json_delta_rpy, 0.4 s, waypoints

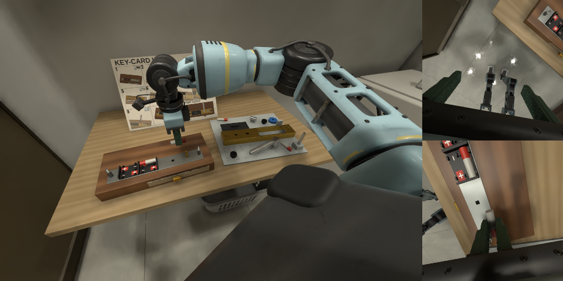R 543 -208 112, 0 -1 -100, 91 -42 1, 13. L 404 154 283, 0 0 -100, 0 -100 0, 110. Base. Head -40 43. Camera 198 -54 449, 55 -47 -69, -65 -76 0

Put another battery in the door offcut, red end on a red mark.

{"right": {"position": {"x": 6.9, "y": 92.8, "z": -10.0}, "rotation": {"roll": 0.2, "pitch": -0.1, "yaw": 2.8}, "grip": 0.00}, "left": {"position": {"x": -0.1, "y": 0.0, "z": -0.2}}, "base": {"forward": 0.0, "left": 0.4, "turn_left": 0.0}}
